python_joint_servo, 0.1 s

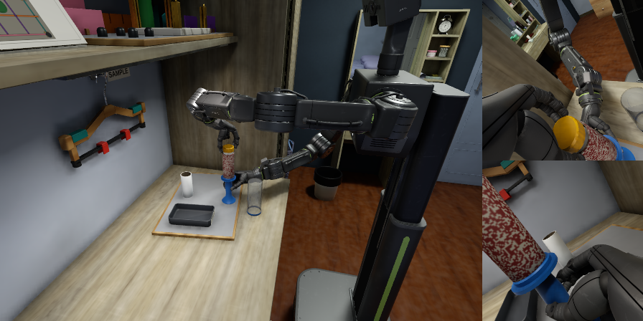R joints 20 11 -55 85 -43 -27 149, 541 94 76, 40 88 -26, 91 -42 0, 18, tips 12 22 105, 19 52 106, 6 53 105, -9 36 47, -18 35 43. L joints 97 28 -105 67 138 -81 -91, 540 101 245, 0 0 -100, 54 84 0, 48, tips 13 -9 105, 20 -70 105, 6 -70 106, -8 -34 55, -18 -33 50. Torso joints 818. Base. Camera 292 941 634, 21 -87 -45, -97 -23 1
right.servo_j([0.350, 0.188, -0.961, 1.487, -0.753, -0.466, 2.607])
right.gripper.move(0.018)
right.move_thumb(0.012, 0.022, 0.105)
right.move_index(0.019, 0.052, 0.106)
right.move_middle(0.006, 0.053, 0.105)
right.move_ring(-0.009, 0.036, 0.047)
right.move_little(-0.018, 0.035, 0.043)
left.servo_j([1.699, 0.485, -1.828, 1.164, 2.407, -1.411, -1.583])
left.gripper.move(0.048)
left.move_thumb(0.013, -0.009, 0.105)
left.move_index(0.020, -0.070, 0.105)
left.move_middle(0.006, -0.070, 0.106)
left.move_ring(-0.008, -0.034, 0.055)
left.move_little(-0.018, -0.033, 0.050)
torso.move(0.818)
base.move(0.000, 0.000, 0.000)

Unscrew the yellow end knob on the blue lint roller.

right.servo_j([0.347, 0.184, -0.959, 1.481, -0.764, -0.462, 2.610])
right.gripper.move(0.003)
right.move_thumb(0.010, 0.050, 0.094)
right.move_index(0.017, 0.036, 0.100)
right.move_middle(0.005, 0.040, 0.099)
right.move_little(-0.018, 0.035, 0.042)
left.servo_j([1.700, 0.498, -1.829, 1.180, 2.406, -1.386, -1.553])
left.gripper.move(0.033)
left.move_thumb(0.013, -0.019, 0.105)
left.move_index(0.020, -0.060, 0.105)
left.move_middle(0.006, -0.059, 0.106)
